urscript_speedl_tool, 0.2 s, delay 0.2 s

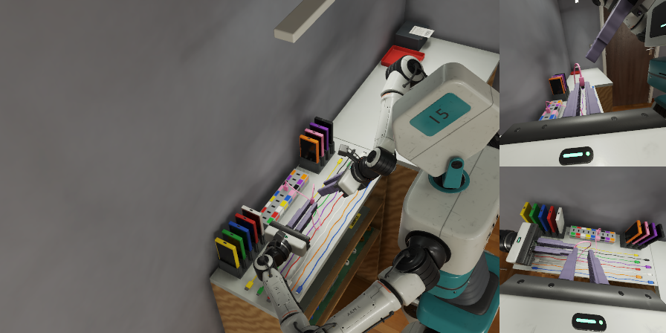R 90 1288 1110, -53 76 36, 56 0 83, 25. L 44 1357 1101, 55 1 83, 83 0 -55, 11. Base. Camera 1544, -8 72 69, 99 11 0

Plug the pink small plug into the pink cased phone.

speedl(in_tool([-0.002, -0.009, 0.093, 0.00, 0.00, 0.00]), a=5) # right
rq_move(205) # right
speedl(in_tool([0.000, 0.000, 0.000, 0.00, 0.00, 0.00]), a=5) # left
rq_move(255) # left
set_base([0.000, 0.000, 0.00])
